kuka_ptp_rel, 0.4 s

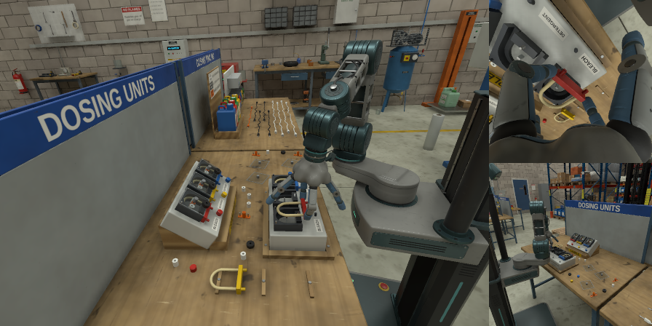R joints 33 -102 -1 125 7 53 -39, 335 180 144, 9 2 -100, -22 98 0, 72, tips 0 -45 157, 109 0 150, 0 47 158, -109 0 150. Torso joints 579. Base. Camera 318 803 612, 27 -84 -46, -96 -28 -5

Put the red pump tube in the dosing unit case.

PTP_REL {A1 0.30, A2 -0.11, A3 0.26, A4 1.01, A5 -0.22, A6 -1.30, A7 0.09}
GRIP(57.1)
